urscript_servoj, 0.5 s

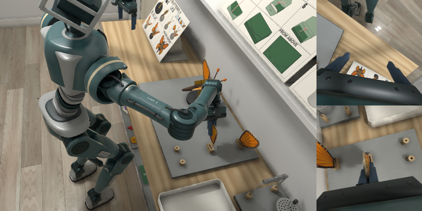R joints 109 77 -119 104 -108 99 136, 374 -510 103, -16 -44 -88, -94 35 0, 3. L joints 123 48 -99 113 -63 96 -115, 380 182 280, 0 0 -100, 0 100 0, 110. Torso joints 350. Base. Camera -310 -868 1003, 47 50 -73, 79 -61 10
servoj([1.9015, 1.3504, -2.0756, 1.8181, -1.8845, 1.7344, 2.3804]) # right
rq_move(247) # right
servoj([2.1546, 0.8296, -1.7200, 1.9722, -1.1035, 1.6798, -2.0013]) # left
rq_move(0) # left
set_torso([0.350])
set_base([0.000, 0.000, 0.0000])

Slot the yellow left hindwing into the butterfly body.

servoj([1.9039, 1.3314, -2.0594, 1.9446, -1.8869, 1.7894, 2.3789]) # right
rq_move(254) # right
set_base([0.000, 0.000, 0.0001])
